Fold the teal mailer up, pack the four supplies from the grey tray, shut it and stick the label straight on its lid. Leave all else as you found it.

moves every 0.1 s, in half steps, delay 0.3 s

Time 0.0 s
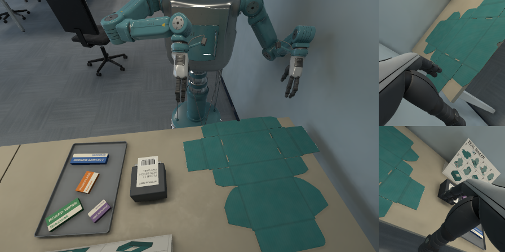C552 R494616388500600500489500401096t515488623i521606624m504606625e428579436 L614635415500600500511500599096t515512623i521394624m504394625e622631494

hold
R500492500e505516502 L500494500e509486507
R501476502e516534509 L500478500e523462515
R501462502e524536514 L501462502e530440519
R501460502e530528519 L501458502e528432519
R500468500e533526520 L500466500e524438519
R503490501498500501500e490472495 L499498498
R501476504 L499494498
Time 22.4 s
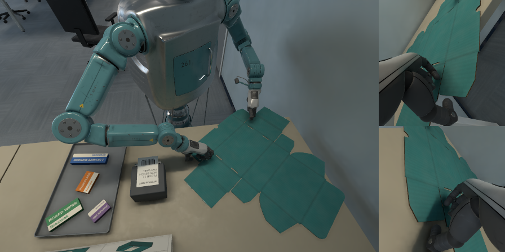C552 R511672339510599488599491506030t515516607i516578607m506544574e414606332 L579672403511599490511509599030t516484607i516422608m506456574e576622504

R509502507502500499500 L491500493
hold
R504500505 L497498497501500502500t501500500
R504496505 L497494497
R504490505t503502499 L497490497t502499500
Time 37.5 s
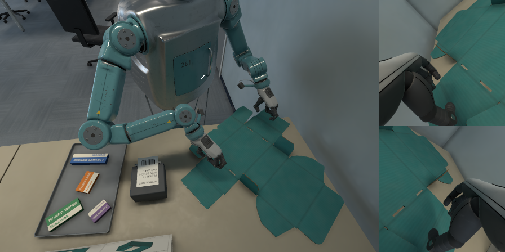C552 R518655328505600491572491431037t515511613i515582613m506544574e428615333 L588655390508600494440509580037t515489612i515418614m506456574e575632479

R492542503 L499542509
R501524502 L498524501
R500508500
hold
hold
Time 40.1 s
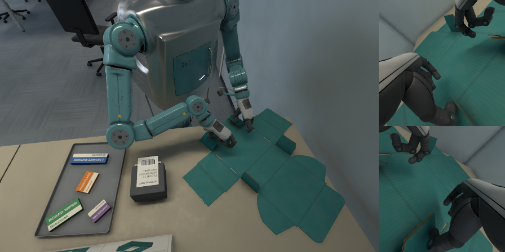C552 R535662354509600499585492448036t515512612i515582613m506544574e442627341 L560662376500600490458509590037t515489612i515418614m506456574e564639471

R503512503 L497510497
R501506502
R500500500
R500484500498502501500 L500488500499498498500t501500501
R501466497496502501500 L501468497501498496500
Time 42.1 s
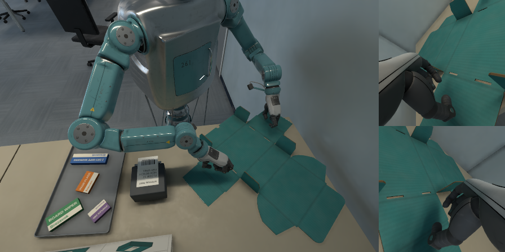C552 R525661320507599491596491474025t516519608i516575608m506543574e426606327 L595661383508599493485509598023t516479608i516426609m506457574e588623482

R457524435496498501500 L569522537501502496500
R472522457 L545522524
R486518480498500501500 L521518511501500497500
R497510492 L506512504
L500504500
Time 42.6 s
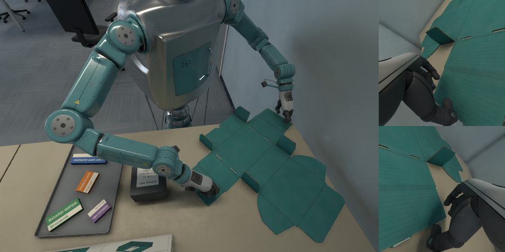C552 R511667301506599488597492477029t516516607i516578607m506543574e417598326 L616666394512599492488509599029t516484607i516422608m506457574e593614492

hold
hold
hold
R506502511500502500500 L511502502500502500500
R509506520 L523504504500504500500
R507512514500502500500 L518512504
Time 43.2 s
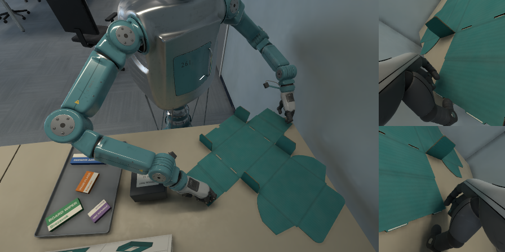C552 R509669298505599487597492477029t516516607i516578607m506543574e417598326 L619669396513599493488509599029t516484607i516422608m506457574e593613492

R504518505 L504518501
R503516503 L497516499
R503510503 L497510497
R504504505 L494504496
R507502508 L491502493
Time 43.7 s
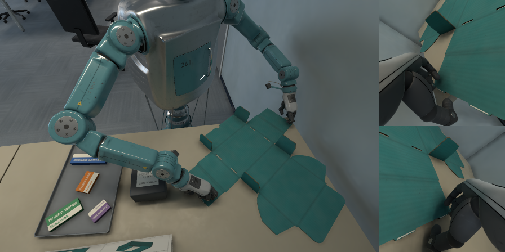C552 R511671300505599487597491476029t516516607i516578607m506543574e418601327 L622671396513599493490509599029t516484607i516422608m506457574e594613491

R510502509 L491502493
R509502507t501500500 L492500495
L494500496
R503498503t503500500 L496498495
R503494503 L497492497
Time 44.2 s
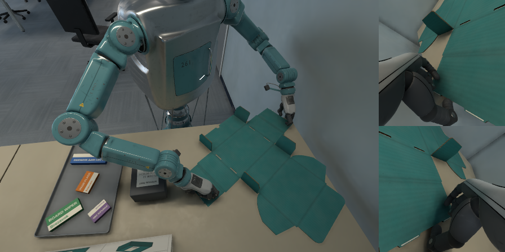C552 R512672302505599487597492476029t515516607i516578607m506543574e419602327 L620672395513599493490509599029t516484607i516423607m506457574e593614490

R505488502 L497486497t503500500
R506476504t504501500 L495478498
R509468507 L494470494
R513458512t504501499 L490460489t504499499
R519452517t505501499 L483452483
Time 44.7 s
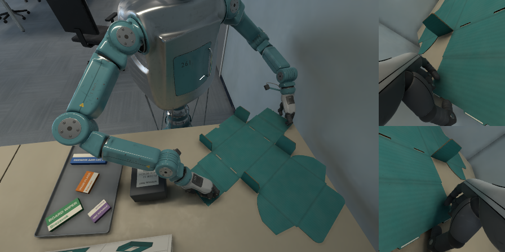C552 R512671302505599487597492476030t514515607i516578607m506543574e419602327 L620671395513599493490508599030t514484607i516422608m506457574e593614490

R527450522 L475450477t505498499
R528454524t506502499 L472454476
R509468507t506502499 L493468492t505499499
R490484489 L516484513t505499499
R499490496t501500500 L518494521499496504500
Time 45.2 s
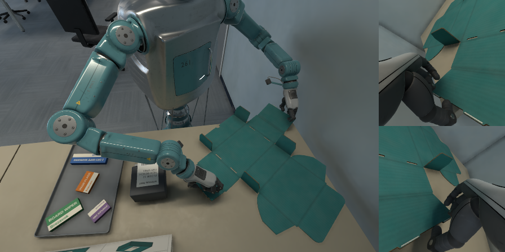C552 R515660304505599486597492476030t514515607i516578607m506543574e419599325 L617660392514599493490508599030t514484607i516422608m506457574e595612490

R523492522t497499500 L509500518499492509500t499501500
R553492545502500499500e540522494 L503506520497486516500t497501501
R571490559504500499500t497499500 L501510527497480520500
R578490567506500498500 L501510532497478522500t498501500
R579492569506500500500 L501510532498478524500
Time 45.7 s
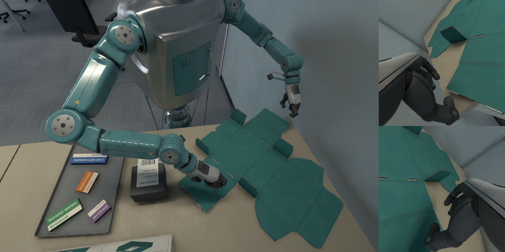C552 R517655307505599487597492476029t519517607i516578607m506543574e420599325 L618656394510599493487508599028t519483606i516422608m506457574e596609492

R573502571507500502500 L501510532498478524500
R565516574508500504500 L501510532496478525500
R556532578508500505500 L501510532496478523500
R547544577509500507500 L500510530497480522500
R535552562509498507500e548528525 L501510525500484517500
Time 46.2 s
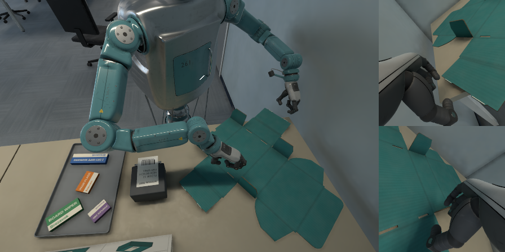C552 R538654325505600492597493475029t516516607i516578607m506543574e439609325 L617659402490599491466506594029t516484607i516422608m506457574e595607499

R523556540506498504500e531522521 L500506517500490511500
R511554519503500501500 L501502508499496504500
R503548508 L501502502501498502500
R500534500
R500520500
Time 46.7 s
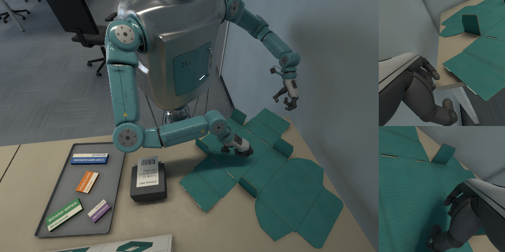C552 R549666342500600500597500476029t516516607i516578607m506543574e454618331 L617661409475596486451500587029t516484607i516422608m506457574e593604505

R499514498
hold
hold
hold
hold
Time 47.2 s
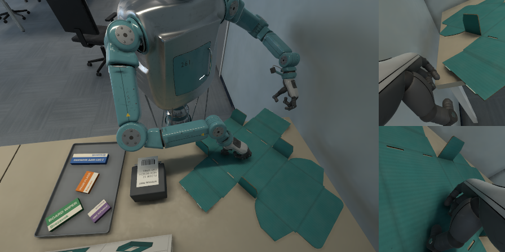C552 R549672343500600500597500475029t516516607i516578607m506543574e455620334 L617661410475596486450500587029t516484607i516422608m506457574e593604505

L501500497
hold
Ri500501501
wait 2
Rt501499500 Lt500500501i500499502
Lt501504508i499493510
Lt502513515i498483516
Lt499523515i499478513
Lt498523509i501484507
Lt499515502
Ri499501501 Lt499506500i501496500
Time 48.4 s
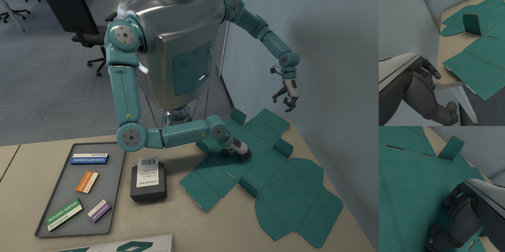C552 R549672343500600500597500475029t516516607i516577607m506543574e455620334 L617661409475596486450500587044t518492618i514409621m506457574e593604504

Lt499503499i500497499
hold
Ri499502501 Lt500498501i500502501
L496500495t500492501i500508501
Rt501500500 L488500490498498501500t500487501i500512501
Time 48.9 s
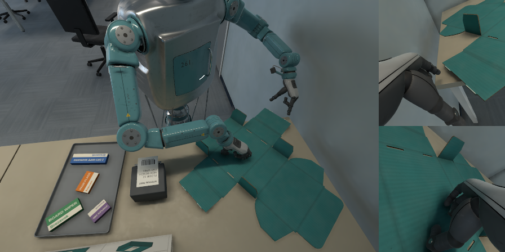C552 R549672343500600500597500476029t516516607i516577607m506543574e455620334 L617661409475596486450500587071t515512623i515396624m506457574e593604504

L485514488t500487500i500512500
L488530490500498500500t500488500i500511500
Rt501499501 L491536493t500487500i500512500
L497530497t500496500i500503500
L495520493t501486499i501512499m500500498
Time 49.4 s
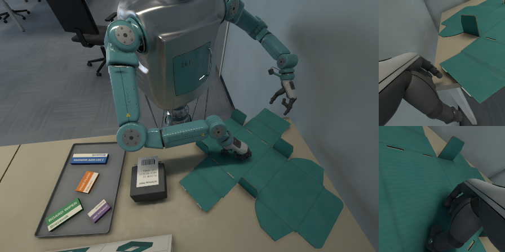C552 R549672343500600500597500476029t516516607i516577607m506543574e455620334 L614663408475596485449500586050t515498624i515409625m506457574e592606504

Ri499502501 L488508485t500498500i500503500m500499500
L486496484t500496500i500505500
L486484486t500493500i500508500m500500501
L486478486t501479497i501521496m500500497
Rt501500500i499503501 L482476481t500499500i500499500m500501500
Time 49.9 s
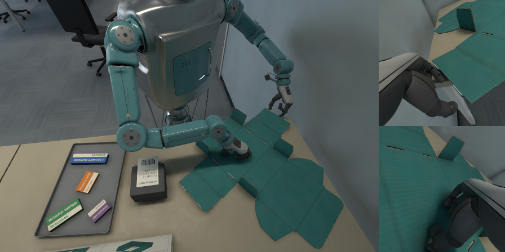C552 R549672343500600500597500476030t516516607i516578607m506543574e455620334 L611668405475596485449500586031t515485624i516422625m506456574e590611502

L474492475m500500501
L463514469501500502500t499511501i500486501m500500502
L457526463i501490501
L454524461i502493501
L455518463
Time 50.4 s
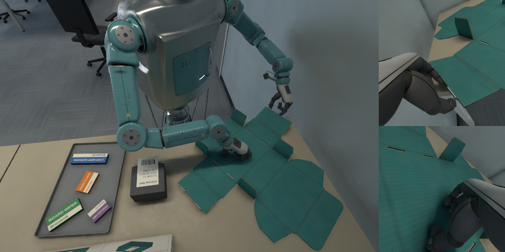C552 R550672343500600500597500475030t515516607i516578607m506543574e455620334 L607664401476596484448501585025t515481624i514426625m506457574e590612500

Ri499501501 L457512463
L466502472i503501500
Rt503499500i500501501 L472494481i504502500
L474490486
Ri500500501 L474484486i505503501
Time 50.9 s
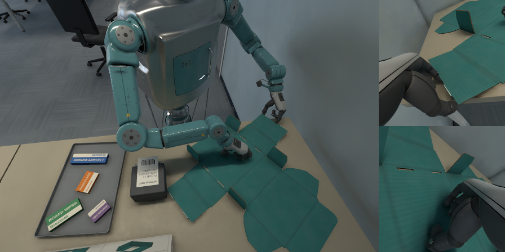C552 R550672343500600499597500475029t515517607i516579607m506543574e454620334 L600667393476596484446501584032t515484624i513418625m506456574e586621493

L470480483i505503501
L469474479i505504501
Rt503498500 L463470473503508503500i505505501
Rt503498501 L465460468503508501500
L456460461503512501500
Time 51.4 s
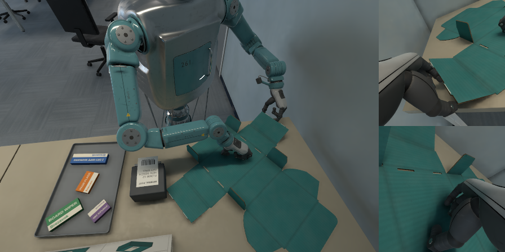C552 R550672343501600500597499476029t515517607i516579607m506543574e454620334 L596661391475595483447501585031t515484624i515420625m506456574e586621492

L452462456502514499500i501501500
Ri499499501 L464458464501516497500
L482448479502516495500
Rt503497500 L491428488504520492500i500499499
Ri500499501 L492406490504524488500i500498499
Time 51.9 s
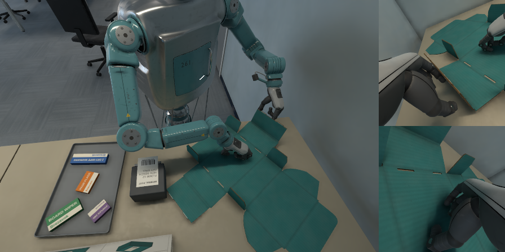C552 R550672343500600500597499476029t516516607i516579608m506543574e455620334 L585650381474596487454500589029t515484624i518424626m506456574e588623482

Rt504498500 L487414481505528485500t500506500i499491499
L477440472503532486500t500512500i498484500
L470476460502534489500t500512500i497485500
L463504450500534489500i498493500
L457518446500534489500
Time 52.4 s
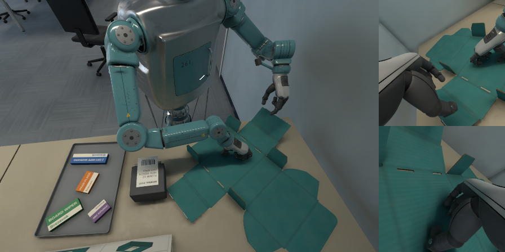C552 R550672343501600500597499476030t516516607i516578608m506543574e455620334 L582630377483598495474501597034t515487624i518419625m506456574e596617469

L455520446498536490500
R489500498 L457520446499536492500
R481482488501500502500t503498500 L457520446499534492500
R473456472502500499500t500499500i500499500 L455522446498534490500
R463434458502504499500t497501500i500500499 L456524448498536490500
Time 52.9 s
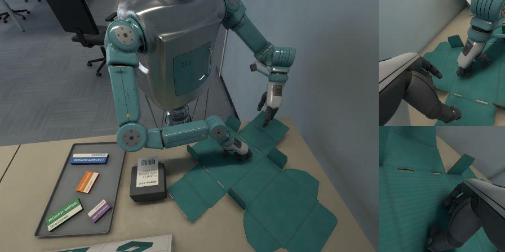C552 R550672343500600500597500476030t517516607i516578608m506543574e455620334 L571632364492600499507501600049t515497624i515409625m506456574e595616453

R447442447504514499500 L461536457499536492500
R434458437508524497500 L466554466501536496500
R426472431509530497500e420464485 L471564472501536497500
R423476430509534497500 L471568474502538499500
R421480431511532496500 L475570477502536499500
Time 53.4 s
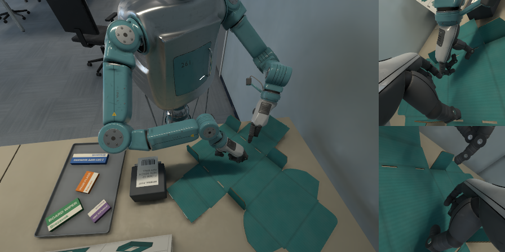C552 R539660333501600502595500469030t517515607i516577608m506543574e445614328 L560640351500600501540499592049t515497624i515409625m506456574e590615438

R422488433511530494500 L478570480502530499500
R420498433511526494500 L484566487501520497500
R421508435511522494500 L492562495499510498500
R430510442508518493500 L497554499
R446508456506512494500 L502544499500500500500
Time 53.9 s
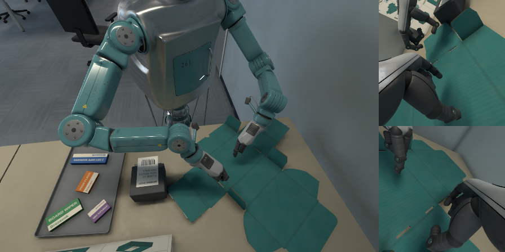C552 R518654314508599511582500443030t516516607i516578608m506543574e423604326 L554658345502600503566497575049t515497624i515409625m506456574e583616430

R469504473505508496500 L502534499
R490502489502504499500 L501532504
L504534505
L504532505
Li499496501
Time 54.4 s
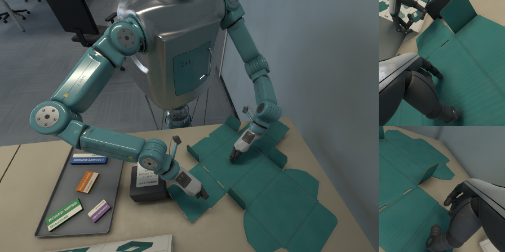C552 R504656303515598516574500433030t516516607i516578608m506543574e410595328 L553668344501600500569499573048t515497624i516411625m506456574e580619429

hold
Li499494501
Lt500500501i499494500
Li499493499
R502504495 Li499492499
Lt500498500i499495499
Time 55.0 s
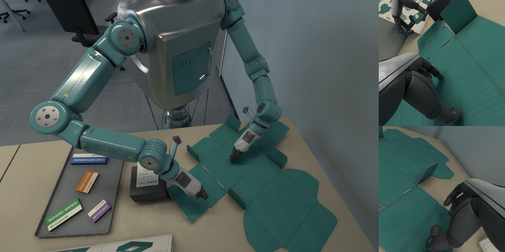C552 R504656303514598516574500433030t516516607i516578608m506543574e410595328 L552668344500600499569501573048t515497624i516412626m506456574e579619430

Lt500492500i500502500m500500498
Lt500487500i500508500m500500497
Lt500488500i500509500m500500497
R507504495 L504530505t500493500i500504500m500500497
R524508496499502503500 L505520507t501496500i500502500m500500497
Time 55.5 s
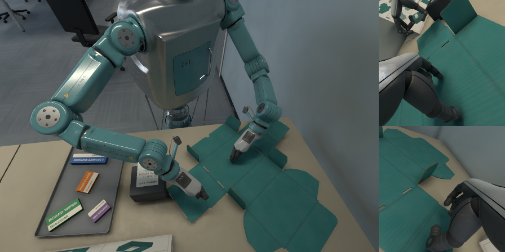C552 R504656303514598516574500433030t516516607i516578608m506543574e410595328 L552668344500600500569500573048t515497625i516412626m506456573e579619430

R547512496497504503500 L507508508t501499500i500500501m500500497
R570518494497508503500 L505496507t501501500i500500501m500500497
R585522493495510504500e584550491 L503490503t500503500i500501500m500500502
R585524494496510506500 L503490501t500505500i500498500m500500506
R573524497495508504500
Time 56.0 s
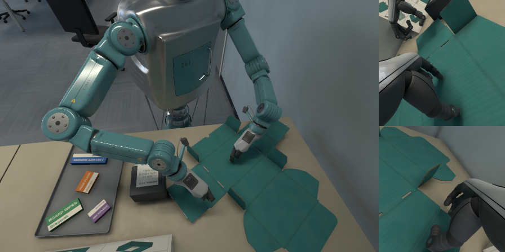C552 R511658302513598514573500431030t516516607i516578608m506543574e415599328 L553667344501600501568499573044t515492625i515411626m506456569e580619430

R540516500 Li500497500
hold
hold
R508518504 L498500501
R518534508498502501500 L498498501
